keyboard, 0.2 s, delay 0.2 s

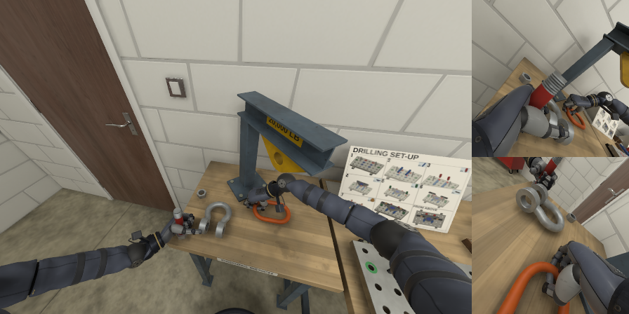R 86 652 402, 0 100 0, -97 0 22, 4, tips 18 33 106, 18 60 107, 6 45 63, -10 43 56, -22 41 51. L -142 583 303, 99 10 5, 5 0 -100, 17, tips 26 -7 127, 20 -39 66, 5 -37 67, -10 -31 67, -20 -30 67. Base. Camera 647, 0 64 77, 100 0 0

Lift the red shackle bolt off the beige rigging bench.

R> x4 L> a1 r7 x2
